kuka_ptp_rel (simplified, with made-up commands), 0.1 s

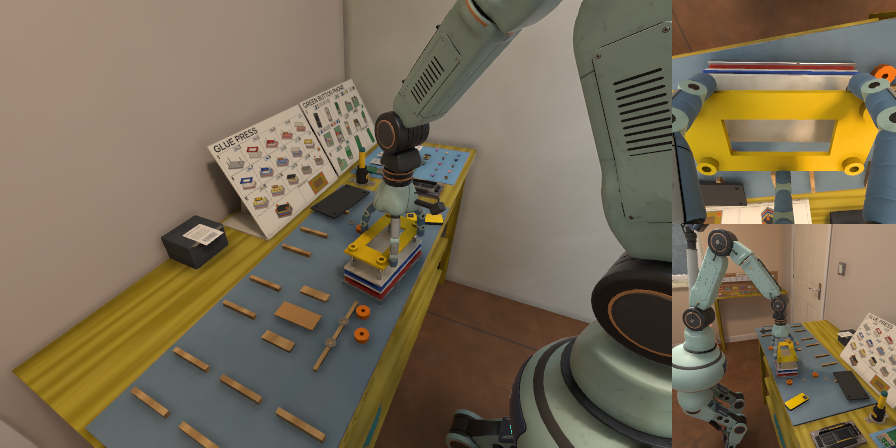R joints 24 13 121 6 37 -80, 351 -159 120, 1 0 -100, 62 78 0, 130, tips 0 -73 148, 62 34 148, -66 37 147. Torso joints 243. Base. Camera 160 395 575, 43 -70 -58, -87 -49 -5

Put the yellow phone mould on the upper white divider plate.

PTP_REL {A1 -0.21, A2 0.45, A3 -0.54, A4 -0.62, A5 0.72, A6 0.69}
GRIP(115.5)
